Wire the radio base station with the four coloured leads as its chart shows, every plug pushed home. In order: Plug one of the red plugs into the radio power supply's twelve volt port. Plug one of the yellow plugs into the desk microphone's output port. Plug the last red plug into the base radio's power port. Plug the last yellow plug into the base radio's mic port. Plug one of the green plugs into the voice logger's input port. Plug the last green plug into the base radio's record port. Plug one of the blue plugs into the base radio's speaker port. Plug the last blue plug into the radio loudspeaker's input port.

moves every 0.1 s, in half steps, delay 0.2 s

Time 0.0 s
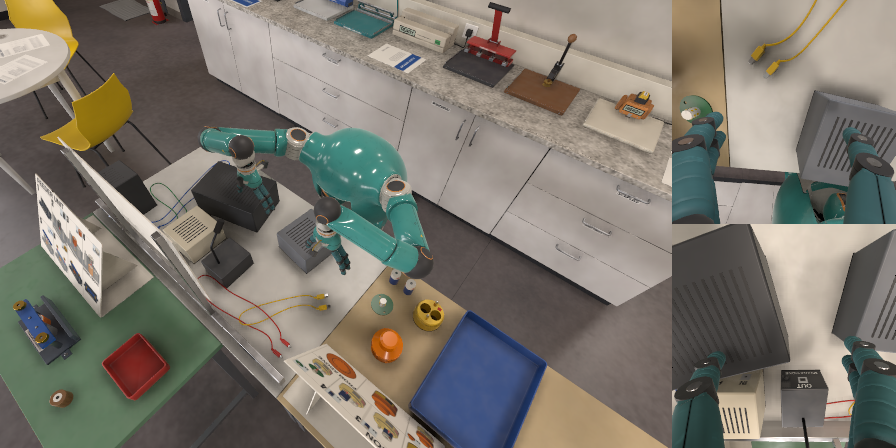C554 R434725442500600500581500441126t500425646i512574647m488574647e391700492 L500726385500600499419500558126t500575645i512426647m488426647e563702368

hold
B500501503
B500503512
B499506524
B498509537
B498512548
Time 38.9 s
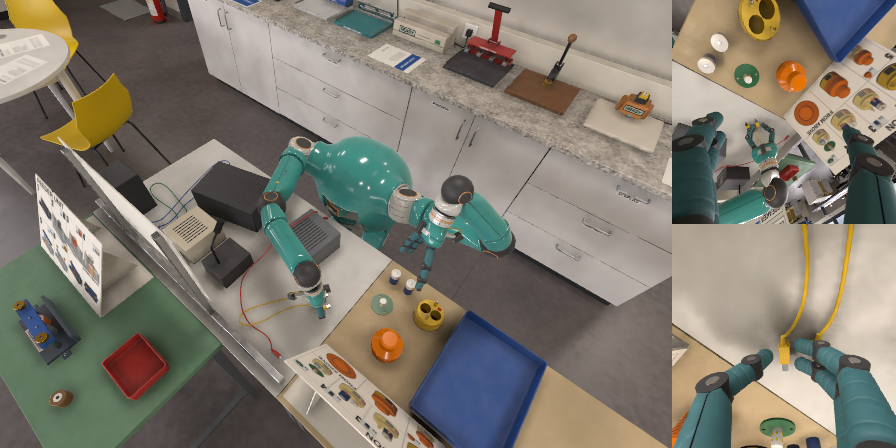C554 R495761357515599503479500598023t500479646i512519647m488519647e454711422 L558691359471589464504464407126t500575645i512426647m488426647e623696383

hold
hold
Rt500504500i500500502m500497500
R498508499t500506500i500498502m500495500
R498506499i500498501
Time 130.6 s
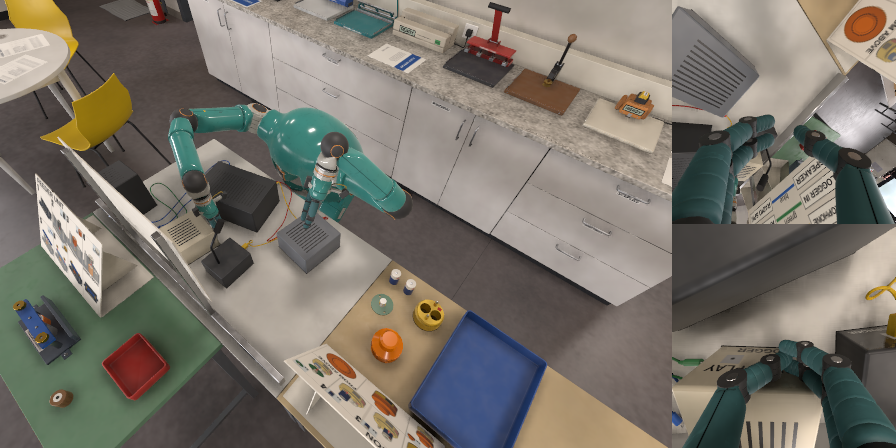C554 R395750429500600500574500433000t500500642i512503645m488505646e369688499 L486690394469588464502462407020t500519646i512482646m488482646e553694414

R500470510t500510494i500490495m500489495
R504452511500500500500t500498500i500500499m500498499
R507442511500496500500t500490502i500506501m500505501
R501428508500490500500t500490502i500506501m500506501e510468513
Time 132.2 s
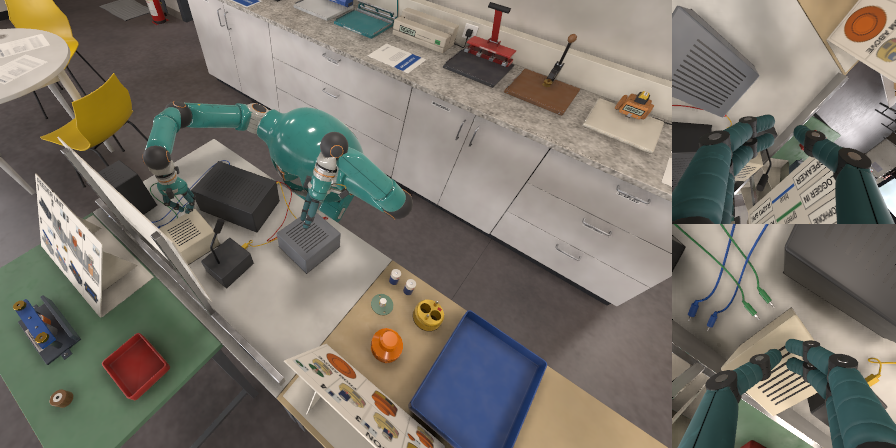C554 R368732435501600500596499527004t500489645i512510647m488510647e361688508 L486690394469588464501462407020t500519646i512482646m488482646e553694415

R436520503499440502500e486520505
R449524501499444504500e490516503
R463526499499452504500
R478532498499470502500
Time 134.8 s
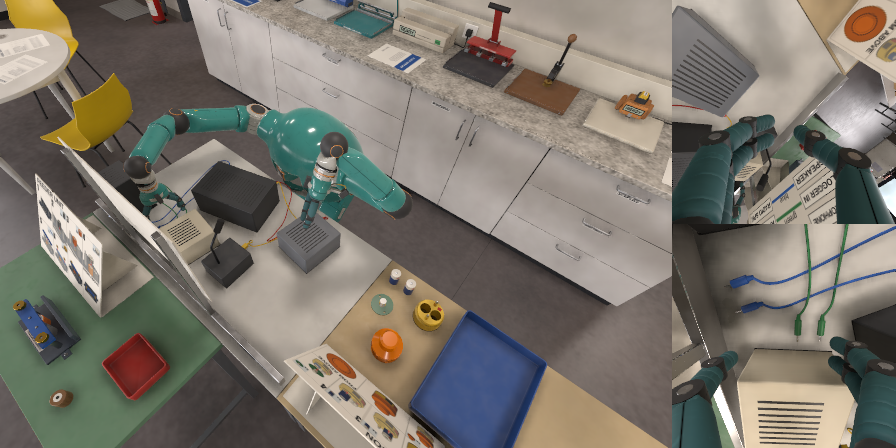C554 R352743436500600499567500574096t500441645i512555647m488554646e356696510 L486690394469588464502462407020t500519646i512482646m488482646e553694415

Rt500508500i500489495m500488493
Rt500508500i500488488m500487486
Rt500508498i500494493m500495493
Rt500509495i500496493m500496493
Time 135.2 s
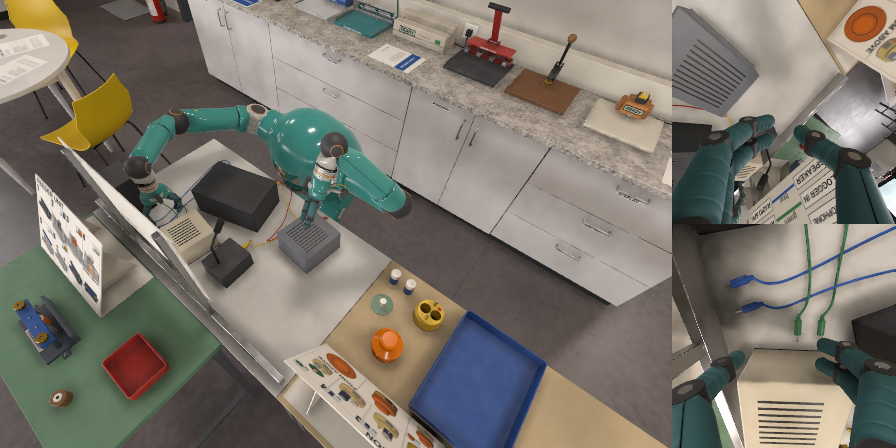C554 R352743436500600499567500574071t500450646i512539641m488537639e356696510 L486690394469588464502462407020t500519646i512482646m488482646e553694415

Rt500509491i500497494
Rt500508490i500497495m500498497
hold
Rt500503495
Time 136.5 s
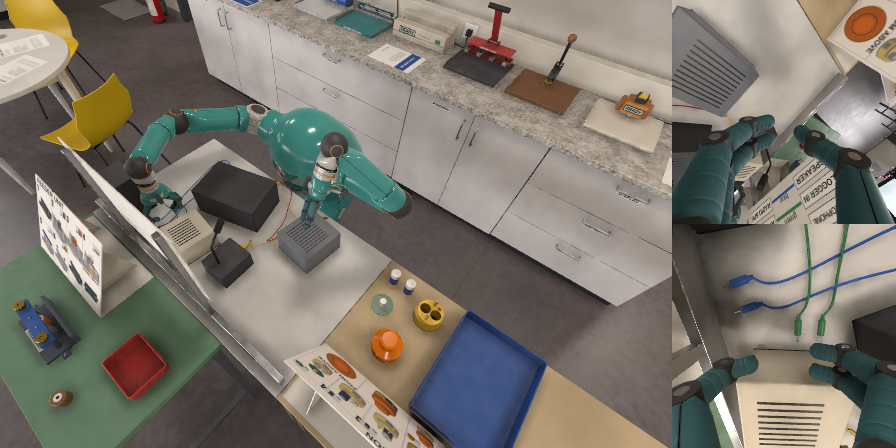C554 R352745436500600499568500573050t500466631i512533632m488533632e354698511 L486690394469588464502462407020t500519646i512482646m488482646e553694415

R499554512500506500500e486516515
R499552507
R493542499
R487530490
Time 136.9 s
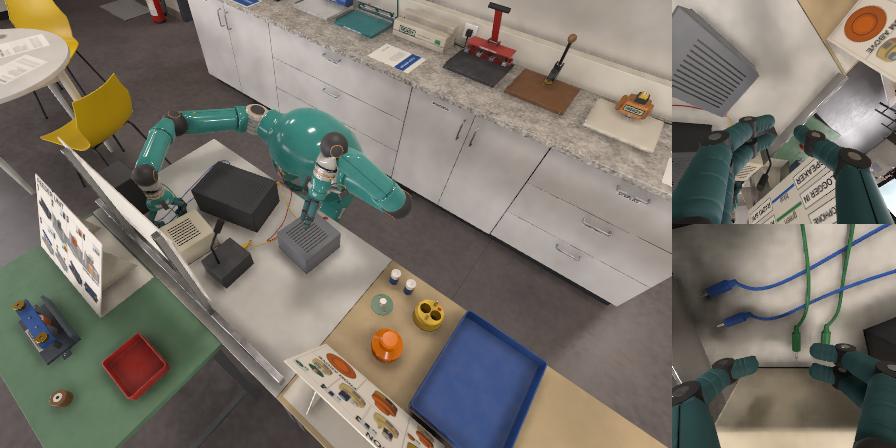C554 R352757439499600500571500571050t500466631i512533632m488533632e351702514 L486690394469588464501462407020t500519646i512482646m488482646e553694415

R482516481
R477504477
R474500475
R476498476
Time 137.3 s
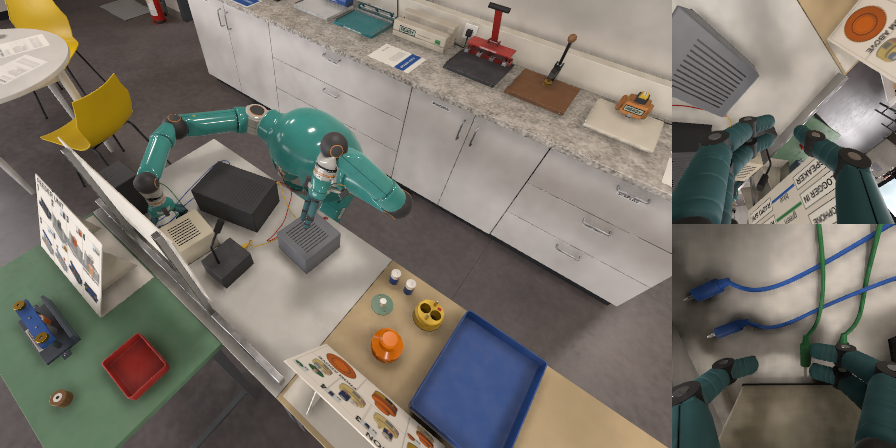C554 R349762437499600500571500570050t500466631i512533632m488533632e352704512 L486690394469588464502462407020t500519646i512482646m488482646e553694415

R484488482
R493476492500500500500
R508472509
R526474523500498500500
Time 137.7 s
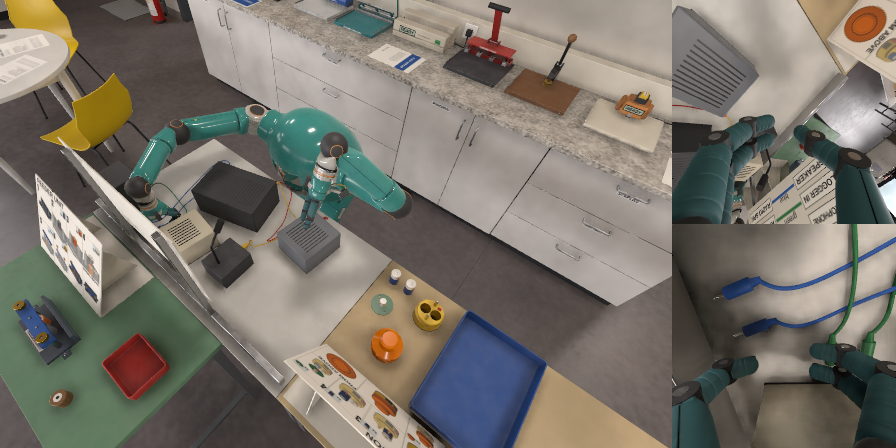C554 R344760432500600500571500571050t500466631i512533632m488533632e355705506 L486690394469588464502462407020t500519646i512482646m488482646e553694415

R534482534501496498500e483478535
R539490538502496497500e484478536
R539494538502496497500e485484532
R540494536504496498500e488490529
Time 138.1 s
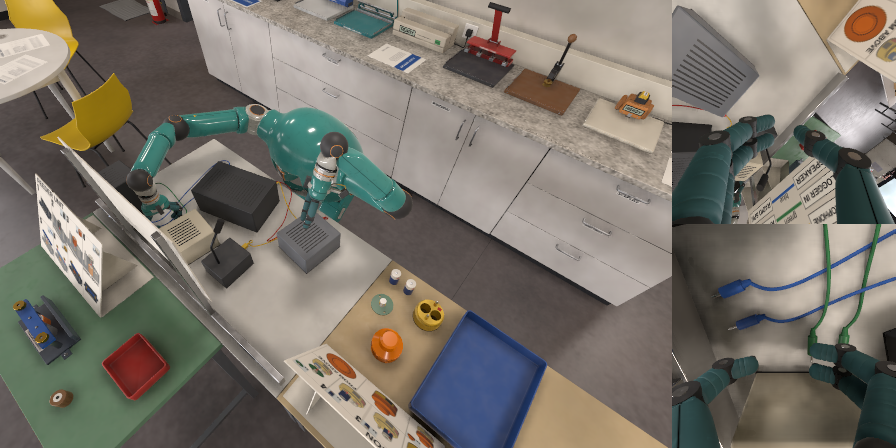C554 R350756437500600501570499572050t500466631i512533632m488533632e352701513 L486690394469588464501462407020t500519646i512482646m488482646e553694415

R535496533
R527498527501498498500
R515498514
R503498505
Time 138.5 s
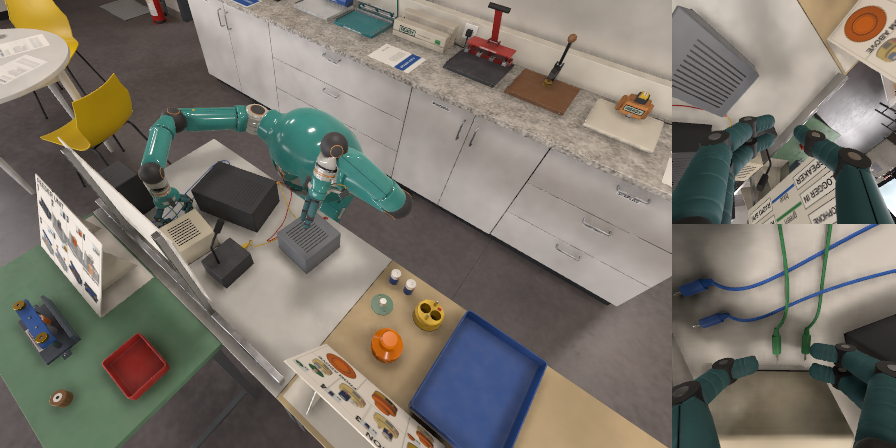C554 R358755445501600502568498573050t500466631i512533632m488533632e350699518 L486690394469588464501462407020t500519646i512482646m488482646e553694415

R502500501
hold
hold
R489500489493502505500t500497506i500505507m500503507
R474504475487504510500t500495507i500506508
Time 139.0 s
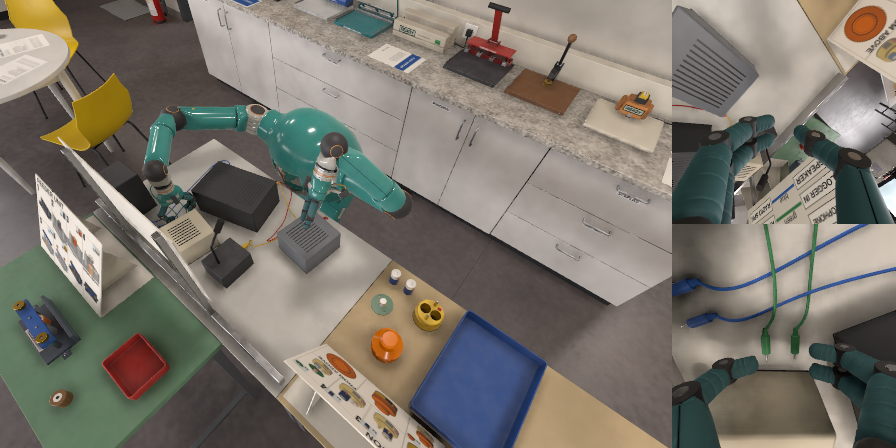C554 R359755446502600503568497574050t500466631i512532632m488533632e349699519 L486690394469588464502462407020t500519646i512482646m488482646e553694415

R466508469483504515500t500496506i500506507m500505506
R467514467483504515500
R477526477489504511500t500498501i500501500
R485534486t500499500
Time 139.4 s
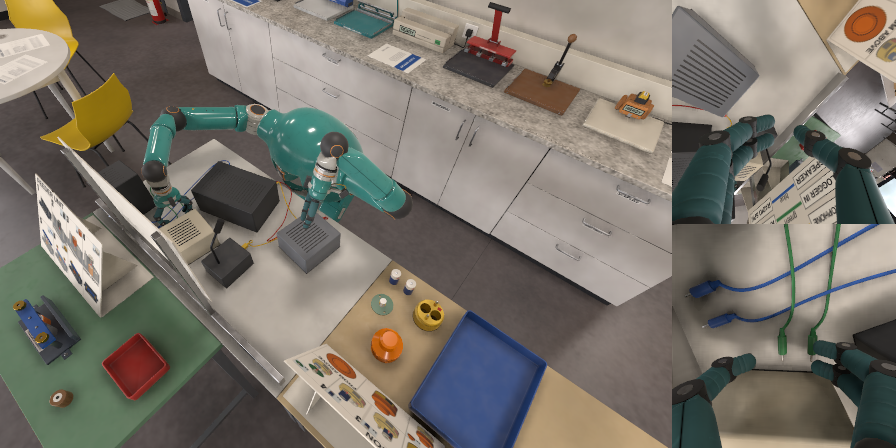C554 R353756441494600494569509572060t500461638i512539640m488538639e349700519 L486690394469588464501462407020t500519646i512482646m488482646e553694415

R484524485t500500499
R477508477t500500501
R475500473e513500474
R475500473
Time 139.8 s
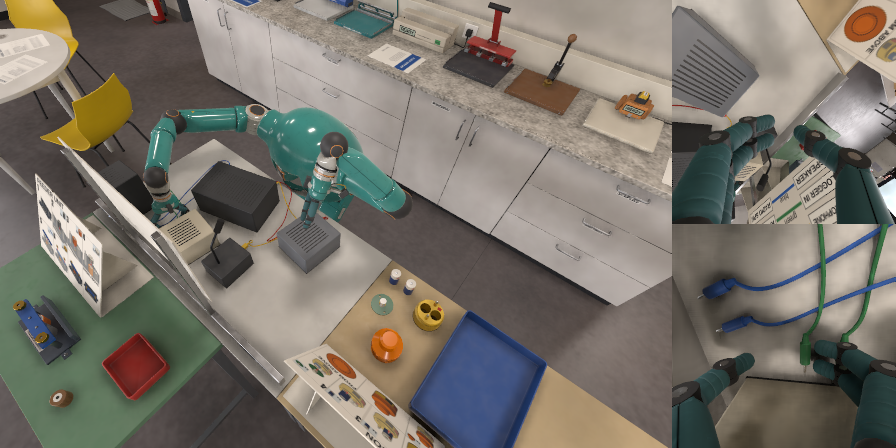C554 R349761437490599490570513570062t500460638i512539640m488539640e350703516 L486690394469588464501462407020t500519646i512482646m488482646e553694415

R474498475
R477498477t500500499
R489484489
R503470502500500500500
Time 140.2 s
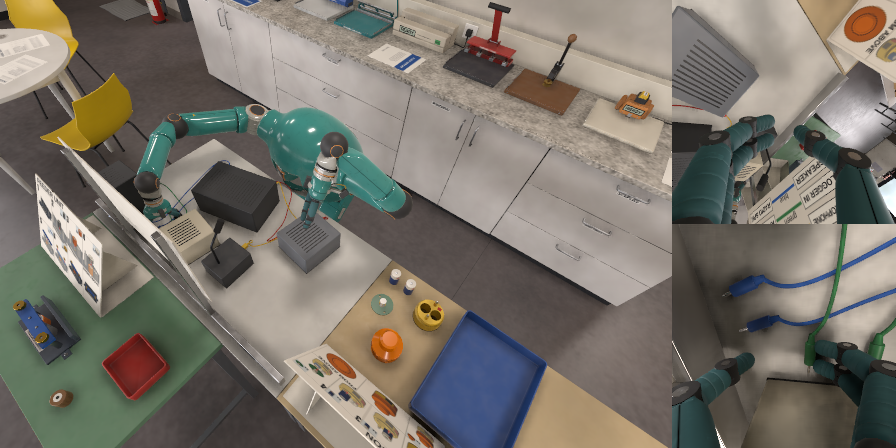C554 R344761431491599491570513570062t500460640i512540640m488539640e352704511 L486690394469588464502462407020t500519646i512482646m488482646e553694415

R518470519502498497500
R529484531505498494500
R536494536508498493500
R539498538508496493500e491488521
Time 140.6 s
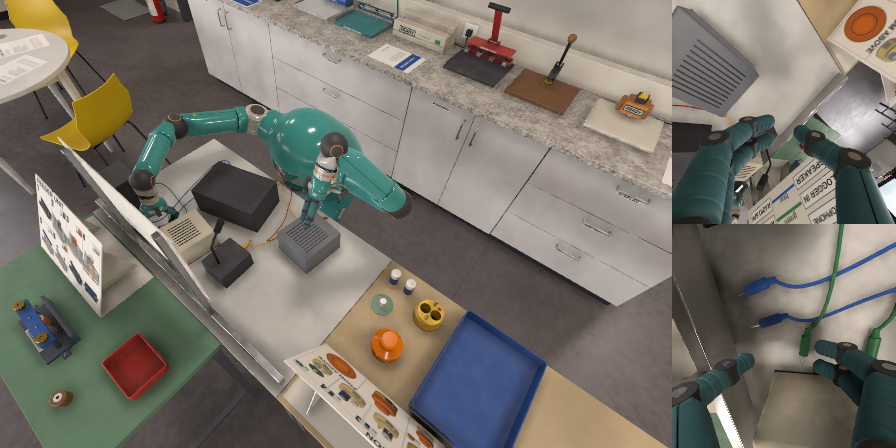C554 R345756433492599492569511571062t500460639i512539640m488539640e352702513 L486690394469588464502462407020t500519646i512482646m488482646e553694415

R537500537508496493500e493486522
R537500537508496493500
R534502531508498493500
R526502525505498494500
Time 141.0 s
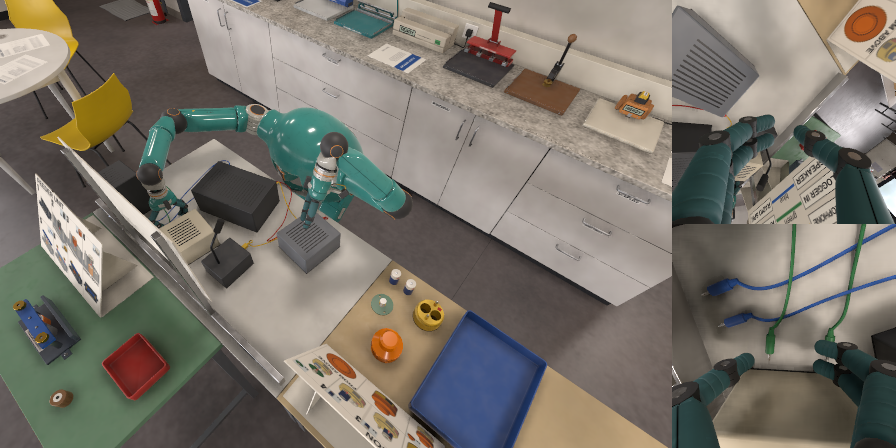C554 R353755441497600497568505573062t500460639i512539640m488539640e350699518 L486690394469588464502462407020t500519646i512482646m488482646e553694415

R515500514504498495500
hold
hold
hold
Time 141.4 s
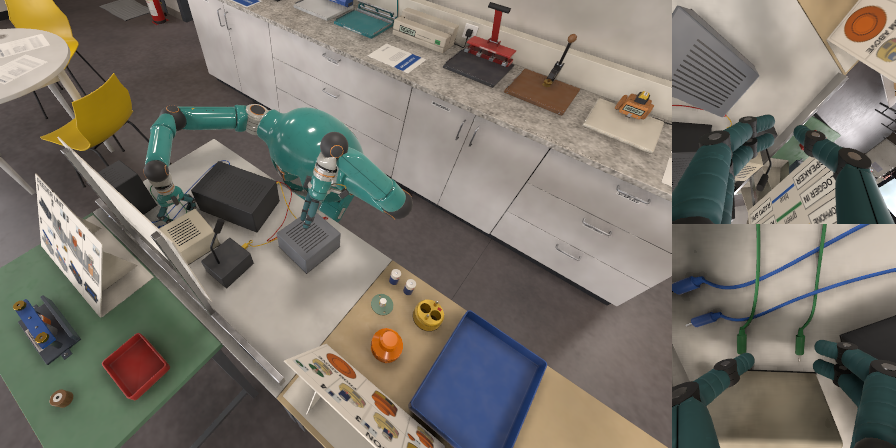C554 R358756445500600500567500574062t500460639i512539640m488539640e349700519 L486690394469588464502462407020t500519646i512482646m488482646e553694415

hold
R500516500
R500530497499498502500
R498534496
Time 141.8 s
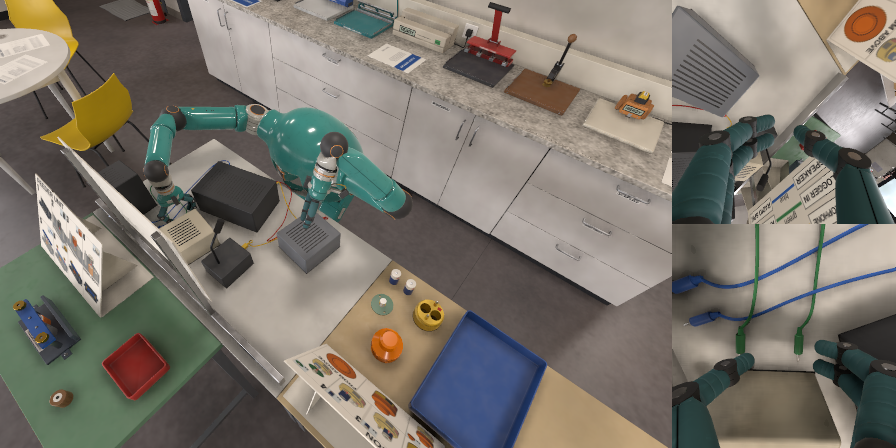C554 R358757445501600500567500574062t500460639i512539640m488539640e349700519 L486690394469588464502462407020t500519646i512482646m488482646e553694415

R495530493
R487520487
R480506480
R484496485
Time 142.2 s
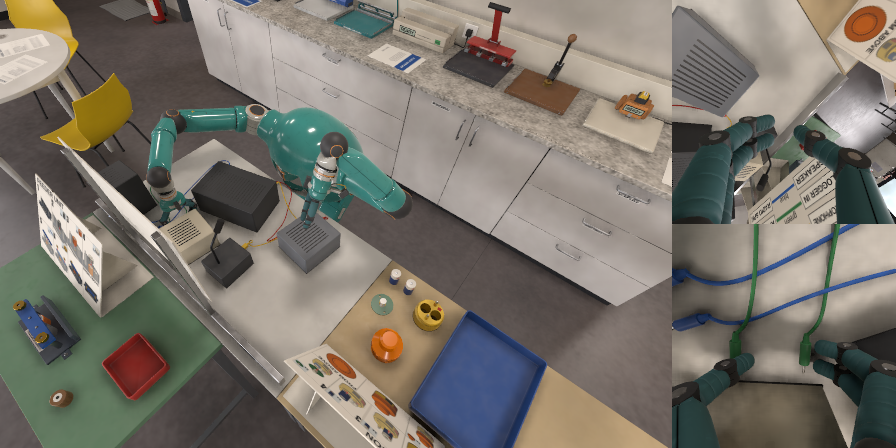C554 R357763443500600500566500575062t500460639i512540640m488539640e349703518 L486690394469588464501462407020t500519646i512482646m488482646e553694415

R492490494
R504484508
R514482518
R517482521e496482518
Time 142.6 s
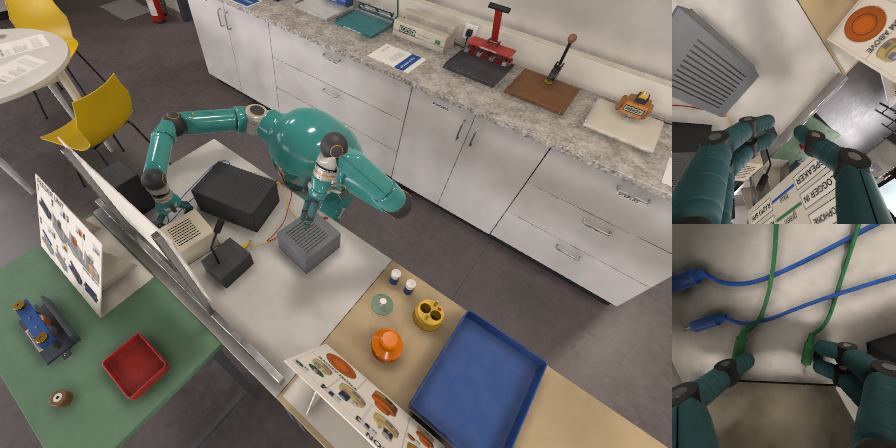C554 R355761442500600500566500575062t500460639i512540640m488539640e349703517 L486690394469588464501462407020t500519646i512482646m488482646e553694415

R516482518
R510488510
hold
hold
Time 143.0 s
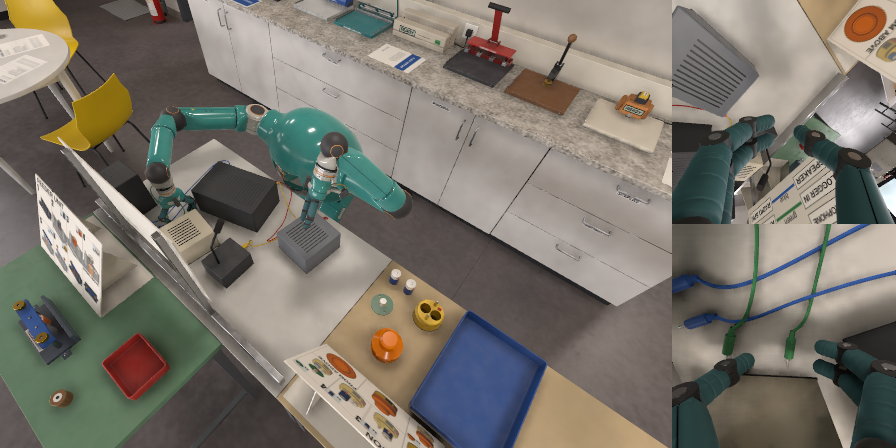C554 R358758446500600499566501575062t500460639i512540640m488539640e348700520 L486690394469588464501462407020t500519646i512482646m488482646e553694415

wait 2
Rt500505496i500491491m500492491
Rt500512491i500487491m500488491
Ri500489493m500489493
Ri500491498m500491498
Rt500503498i500494499
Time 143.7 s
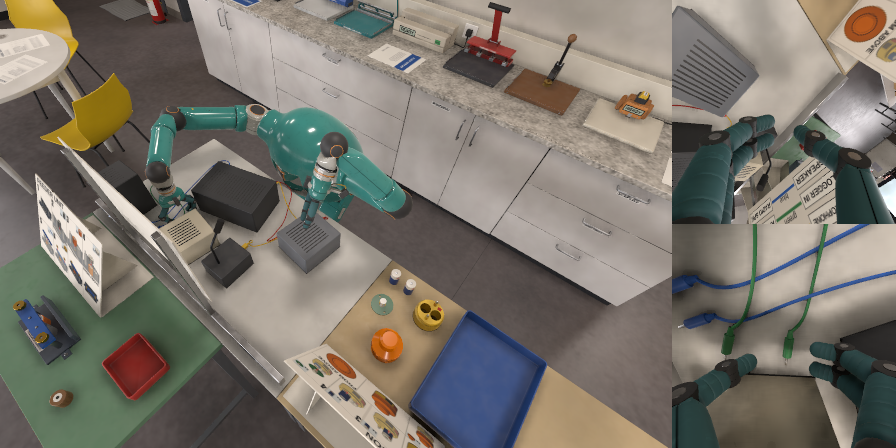C554 R358758446500600500566500575044t500468633i512529632m488529632e348700520 L486690394469588464502462407020t500519646i512482646m488482646e553694415

Rt500502500i500494500m500495500
Rt500503501i500495500m500495500
Rt500505501i500496500m500496500
Rt500504499i500499499m500499499
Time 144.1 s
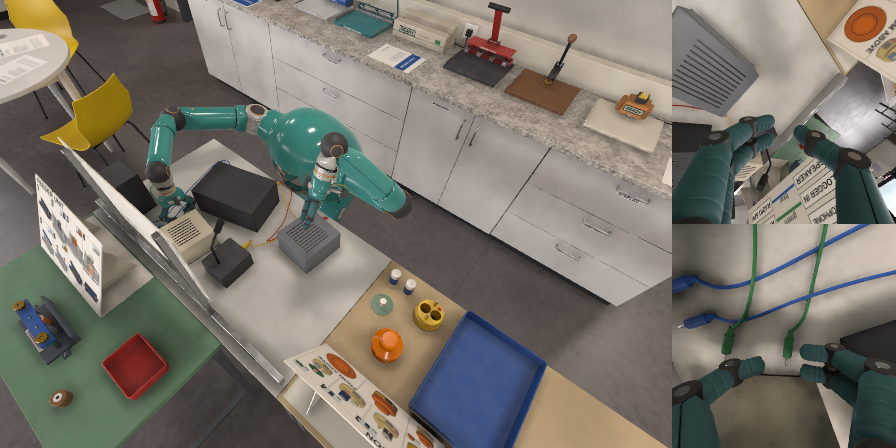C554 R358758446500600500566500575032t500473629i512522631m488522631e348700520 L486690394469588464502462407020t500519646i512482646m488482646e553694415

Rt500507497i500497498m500497498
Rt500502500i500499500m500499500
Rt500502499i500497499m500497499
Rt500501501i500500501m500500501
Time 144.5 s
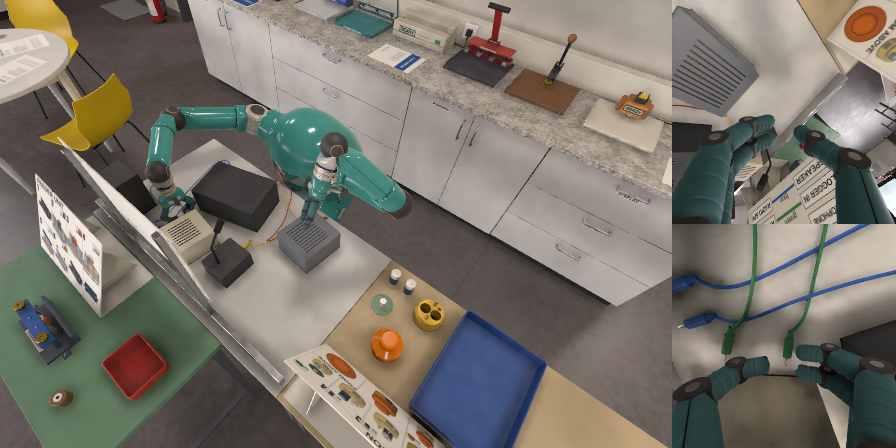C554 R358758446500600500566500575022t500479628i512518630m488518630e349700520 L486690394469588464502462407020t500519646i512482646m488482646e553694415

Rt500502500i500498500m500498500
Rt500501501i500501501m500501501
hold
R499508504502504497500
R500522510502512491500
R499534512501514488500
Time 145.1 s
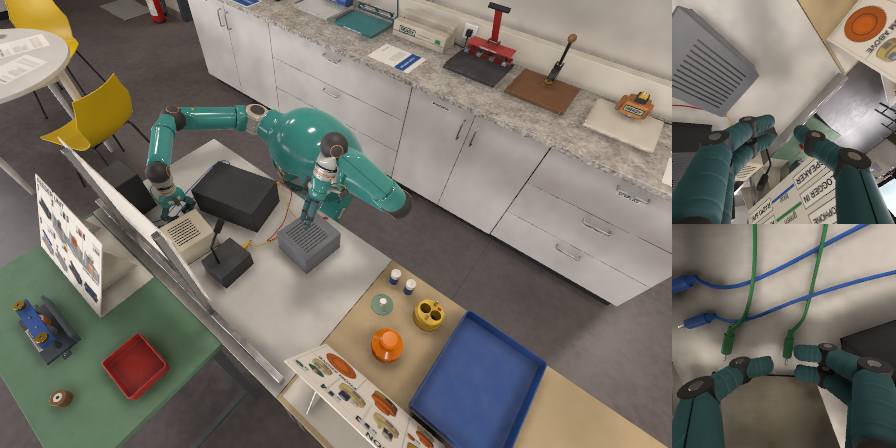C554 R358758446501600500567499574020t500481629i512518631m488518631e348701520 L486690394469588464502462407020t500519646i512482646m488482646e553694415

R497538510500512490500
R499534507499508494500
R500526503
R500516500
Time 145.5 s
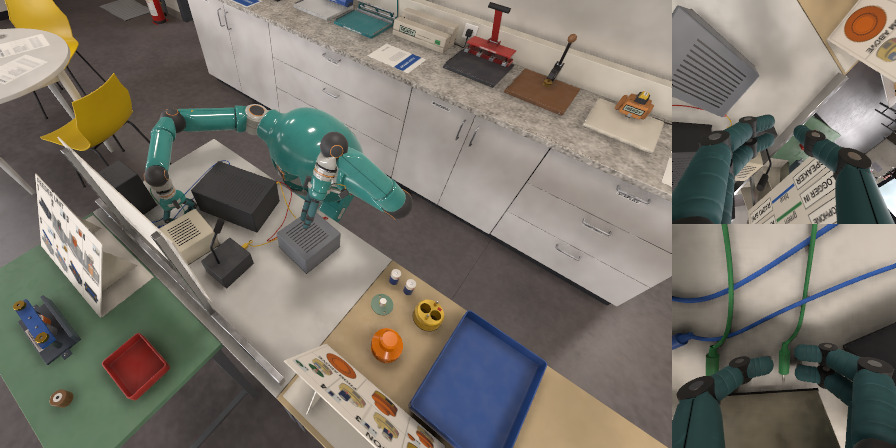C554 R358765448507600500573494568020t500481629i512518631m488518631e346705522 L486690394469588464501462407020t500519646i512482646m488482646e553694415

R500510500
Rt500499501
hold
Rt500499502
Rt500504502i500496501m500495500
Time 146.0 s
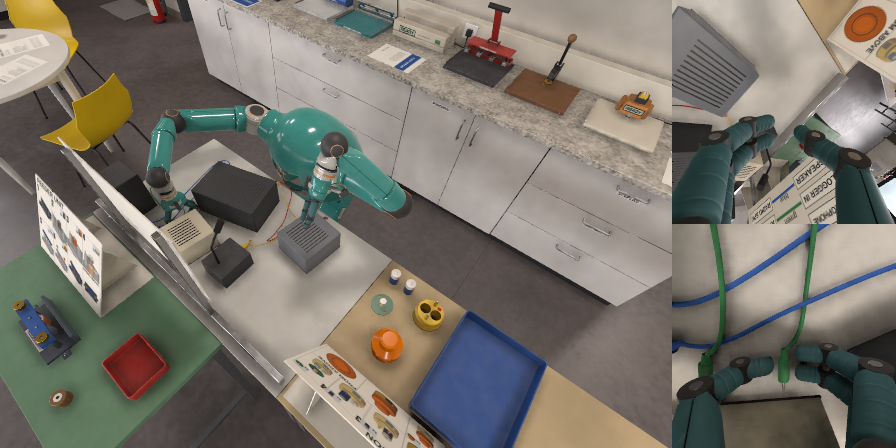C554 R358766448507600500573495568019t500482628i512518630m488518631e346706523 L486690394469588464502462407020t500519646i512482646m488482646e553694415

Rt500504501
R502506501i500495501m500495500
Rt500503501i500495501m500495500
R499506502i500495501m500495500
Rt500500501i500495500m500495500
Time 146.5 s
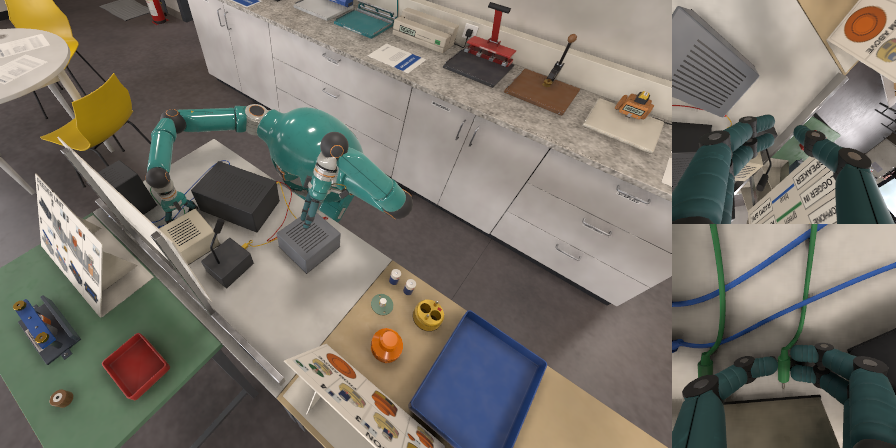C554 R358766448507600500573495568010t500486629i512513630m488513631e346706522 L486690394469588464502462407020t500519646i512482646m488482646e553694415

Rt500497500i500495500m500500499
Ri500495500m500501499
Rt500500501i500499500m500498499
Rt500504499i500499499m500496498
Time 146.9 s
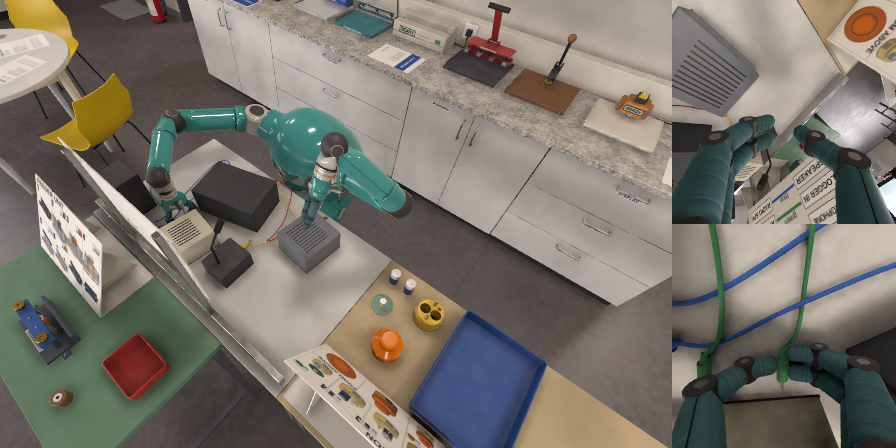C554 R358766448507600500573495568009t500484629i512509630m488511631e346706523 L486690394469588464502462407020t500519646i512482646m488482646e553694415

Rt500506498i500498498m500494498
Rt500507497i500496498m500494497
hold
hold
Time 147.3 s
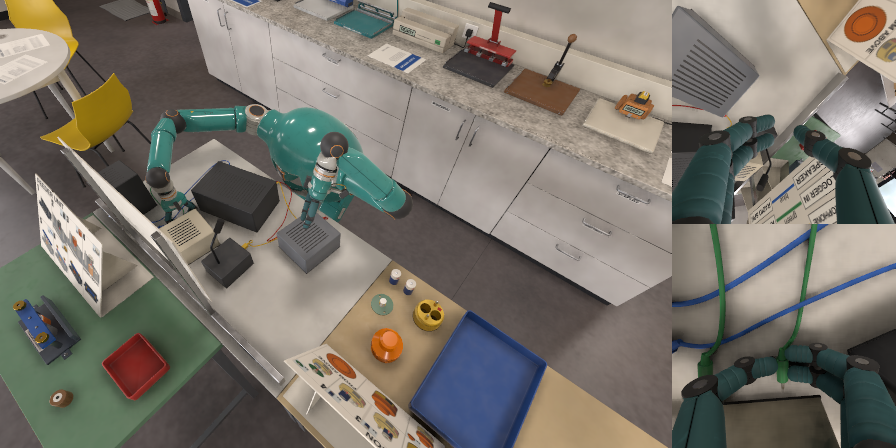C554 R358766448507600500573495568006t500486628i512509630m488510630e346706523 L486690394469588464502462407020t500519646i512482646m488482646e553694415

hold
hold
hold
R498486499
R498470499
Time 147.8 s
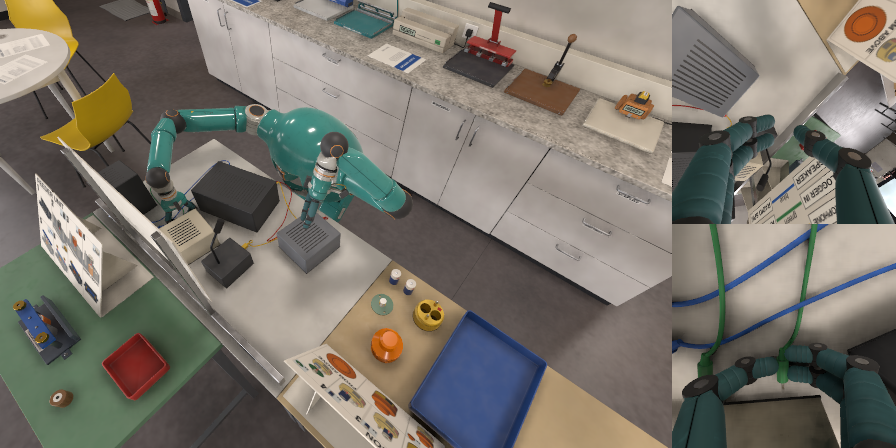C554 R358766448507600500573495568006t500486628i512509630m488510630e346706523 L486690394469588464502462407020t500519646i512482646m488482646e553694415

R500454497
R498448499
R498442496
R500442497500500503500
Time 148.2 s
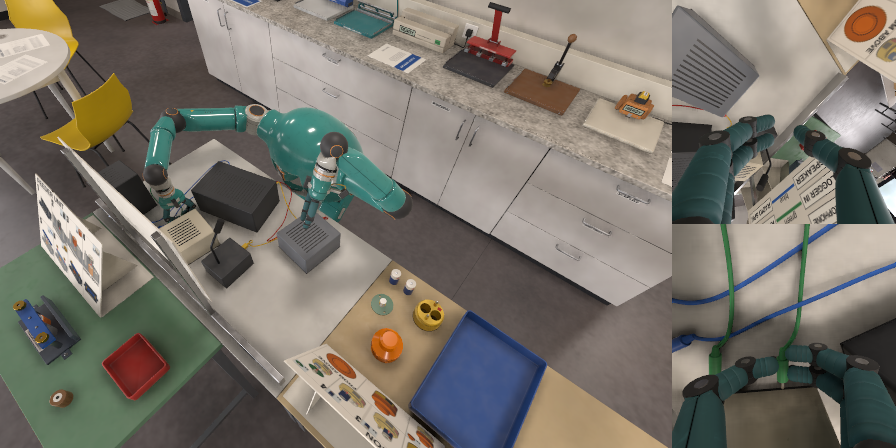C554 R358760448507600500573495568006t500486628i512509630m488510630e347703522 L486690394469588464502462407020t500519646i512482646m488482646e553694415

R501440498e512468494
R504438498502502504500e515466494
R517438498502510504500e516466492
R532442497501522506500e517466491
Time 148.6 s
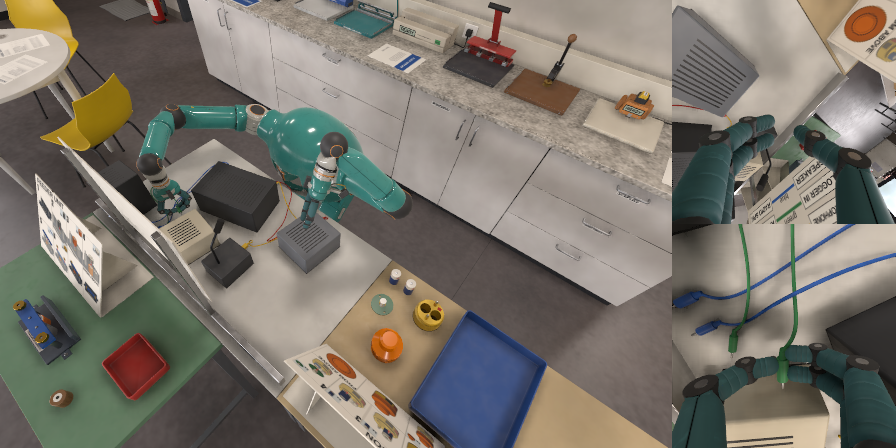C554 R358747447506600500573496568006t500486628i512509630m488510630e349696521 L486690394469588464501462407020t500519646i512482646m488482646e553694415

R544454499501540506500e517468495
R555470498502554504500e517472491
R565480495502560504500e521474483
R570486491502560504500e524474478
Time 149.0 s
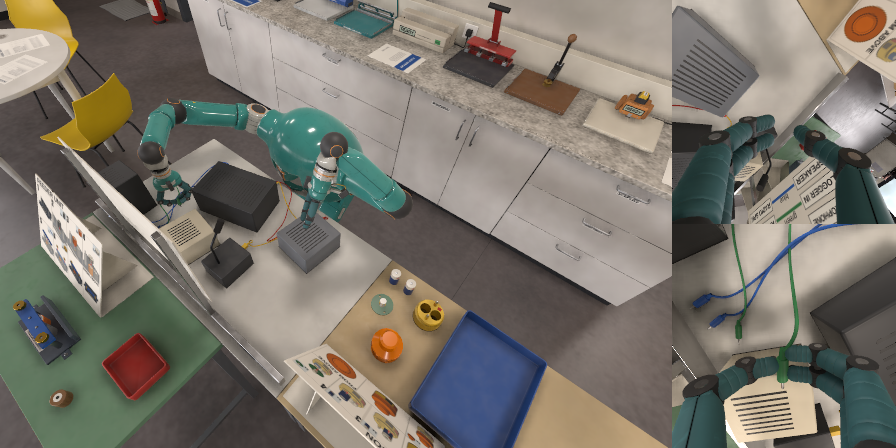C554 R365736447502600500587498550006t500487628i512509630m488510630e353690519 L486690394469588464502462407020t500519646i512482646m488482646e553694415

R564490489502560501500e525478474
R554492486503562500500e524482476
R547498486504562498500e524484476
R546498483501562498500
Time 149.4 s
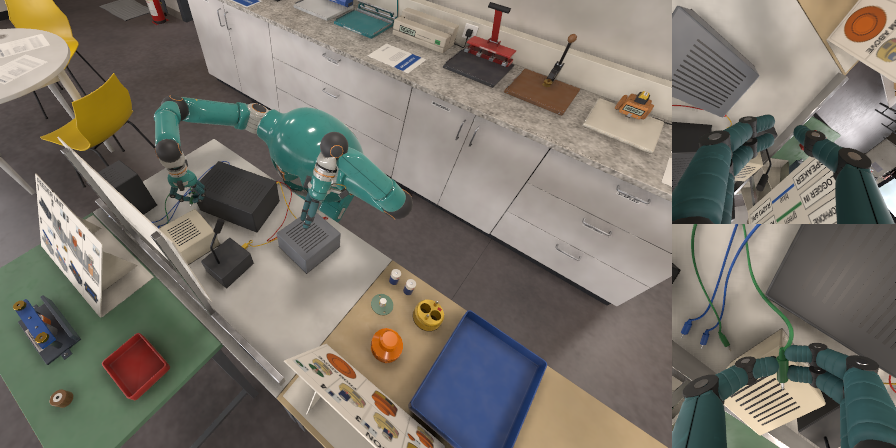C554 R379733445500600501600500508006t500487628i512509630m488510630e358685514 L486690394469588464502462407020t500519646i512482646m488482646e553694415

R548502481501562498500
R546504480501560498500
R546510480501558498500e527490475
R546516480501554498500e527490475
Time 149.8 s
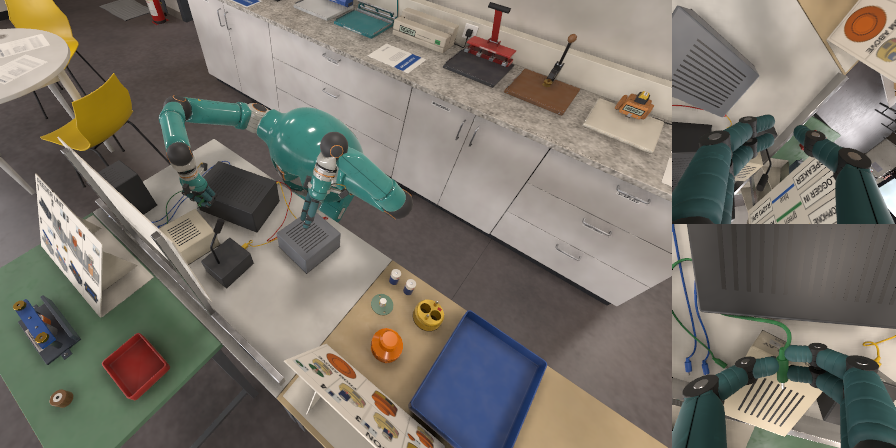C554 R389733441501600502593500463006t500487628i512509630m488510630e363682509 L486690394469588464502462407020t500519646i512482646m488482646e554694415

R543526480501540498500e524498473
R540536481501526498500
R534538486501516498500
R524532488500512500500
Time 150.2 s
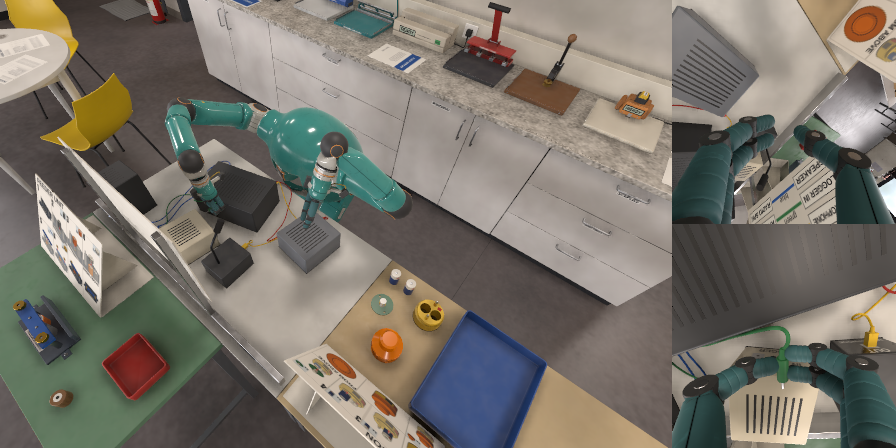C554 R398737437503600503575500434006t500487628i512509630m488510630e369682503 L486690394469588464502462407020t500519646i512482646m488482646e553694415

R512518494
R504506498
hold
hold
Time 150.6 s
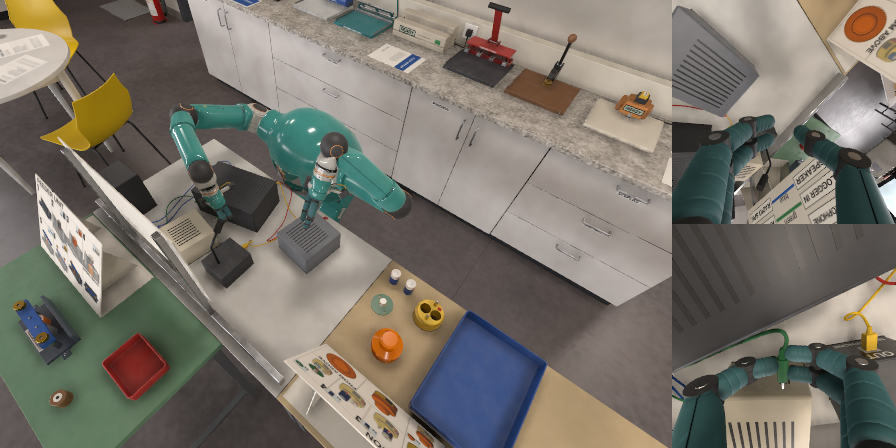C554 R403743435503600503570500428006t500487628i512509630m488510630e370683501 L486690394469588464502462407020t500519646i512482646m488482646e553694415

hold
hold
hold
hold
hold
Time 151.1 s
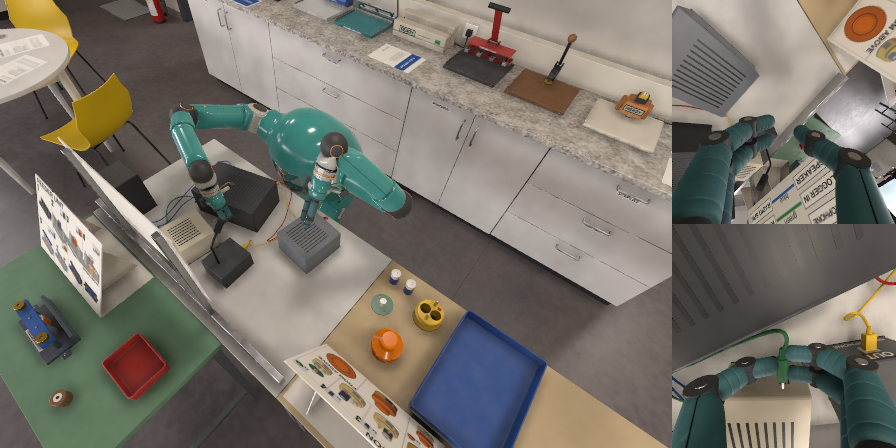C554 R403743435503600503570500428006t500487628i512509630m488510630e370683501 L486690394469588464501462407020t500519646i512482646m488482646e553694415

hold
hold
hold
hold
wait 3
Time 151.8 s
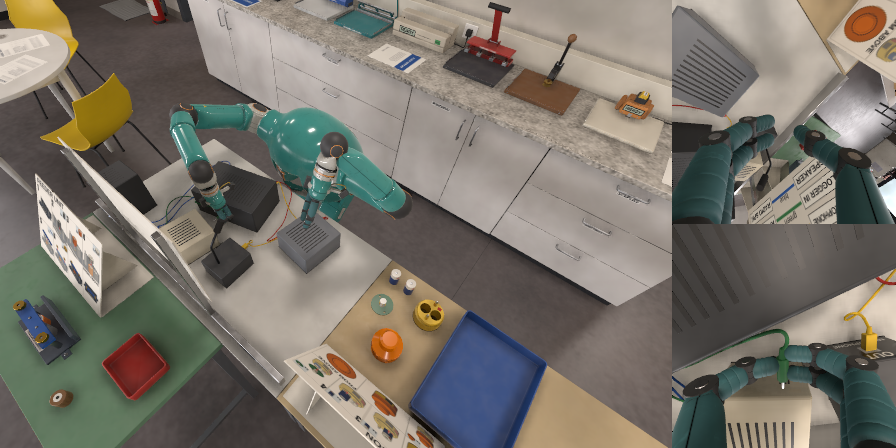C554 R403743435503600503570500428006t500487628i512509630m488510630e370683501 L486690394469588464502462407020t500519646i512482646m488482646e553694415

hold
hold
hold
hold
hold
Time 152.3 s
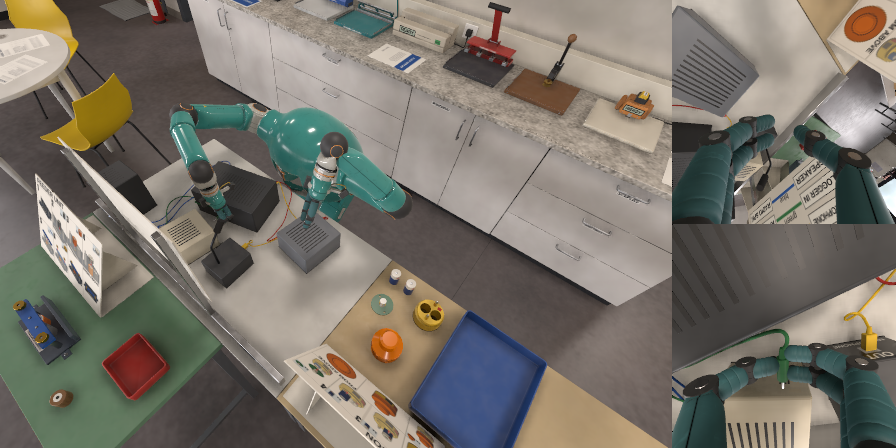C554 R403743435503600503570500428005t500487628i512509630m488510630e370683501 L486690394469588464502462407020t500519646i512482646m488482646e553694415

hold
hold
hold
hold
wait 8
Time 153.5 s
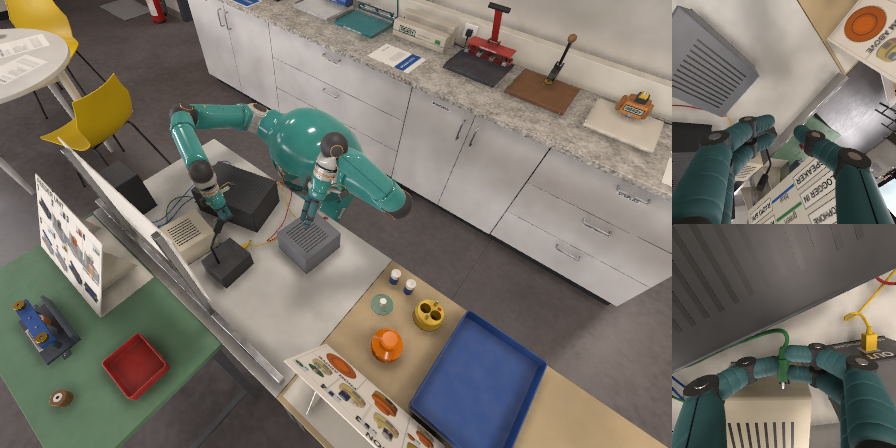C554 R403743435503600503570500428005t500487628i512509630m488510630e370683501 L486690394469588464501462407020t500519646i512482646m488482646e553694415

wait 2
Ri500496498m500493498
hold
R500504500 L496500499
R500518500 L479500501503500500500
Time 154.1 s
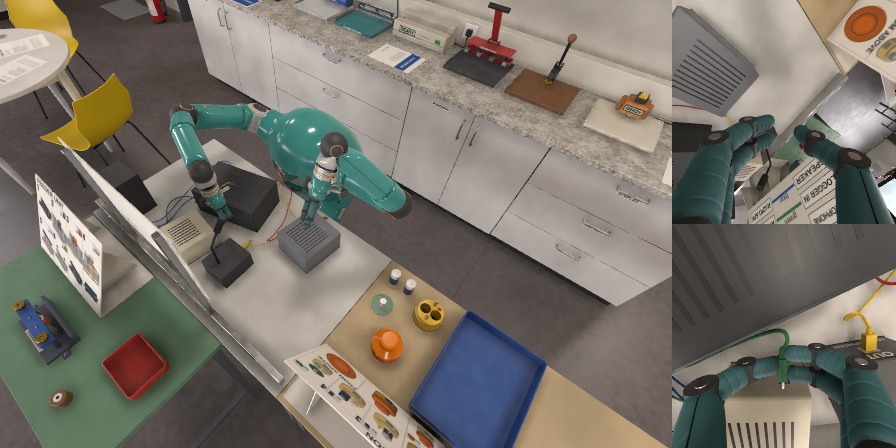C554 R403743435503600503570500428005t500487629i512508630m488509631e370683501 L486690394469588464501462407020t500519646i512482646m488482646e553694415

R499532502 L457500500507500498500
R497542500499502502500 L432500500510500497500
R497546500 L412500499512500497500
R499544502e494512498 L397500498515500497500
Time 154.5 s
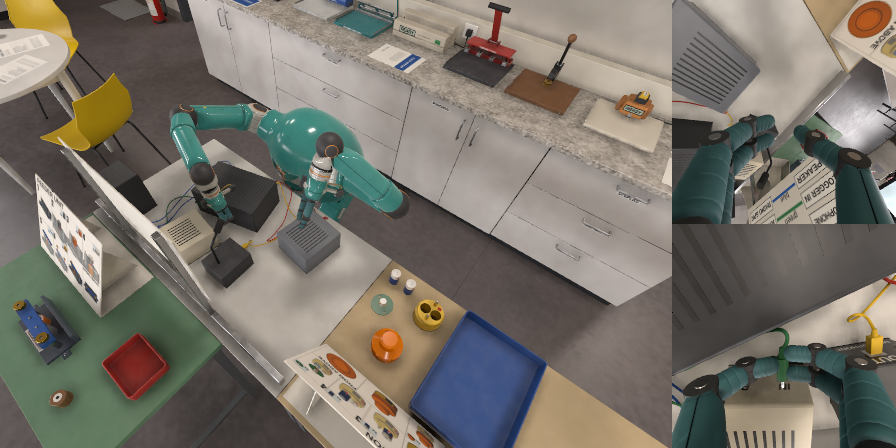C554 R403747435503600503570500428005t500487629i512508630m488509631e368686500 L479690394469589467501465406020t500519646i512482646m488482646e546691411

R499538502 L387498498515498497500
R500522500 L384498498515498497500
L383500500517500498500e396472490
R500498500497500500500 L383500500516500500500e404466503
